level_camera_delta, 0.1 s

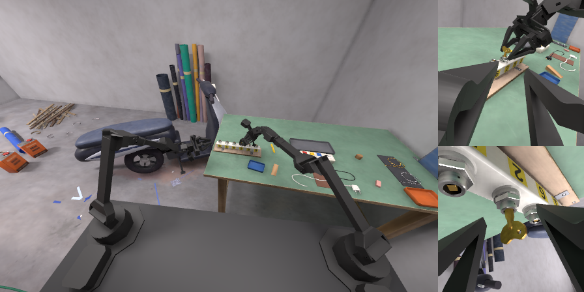R 157 629 752, -46 78 43, -67 2 -75, 50. L -58 567 674, 94 5 34, 34 0 -94, 26. Camera 1514, 0 66 75, 100 0 0

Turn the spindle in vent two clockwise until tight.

R501497500507479509500 L500500500500500500500
